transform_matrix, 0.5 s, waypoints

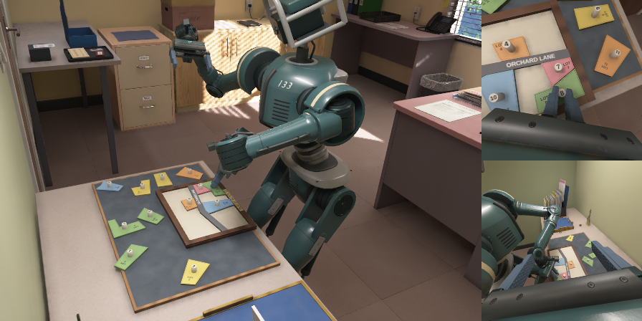R 295 -256 434, 21 91 -35, 97 -17 15, 110. L 277 -100 49, 39 -25 -89, -54 -84 0, 13. Base. Camera 787 1065 838, -41 -78 -48, -89 45 4
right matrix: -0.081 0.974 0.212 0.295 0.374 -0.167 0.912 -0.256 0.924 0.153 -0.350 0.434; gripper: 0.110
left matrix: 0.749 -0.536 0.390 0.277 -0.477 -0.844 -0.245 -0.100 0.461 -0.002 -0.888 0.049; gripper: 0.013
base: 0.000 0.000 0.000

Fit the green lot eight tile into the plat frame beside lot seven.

right matrix: -0.081 0.974 0.212 0.296 0.374 -0.167 0.912 -0.256 0.924 0.153 -0.350 0.434
left matrix: 0.749 -0.536 0.389 0.277 -0.477 -0.844 -0.245 -0.100 0.460 -0.002 -0.888 0.048; gripper: 0.023
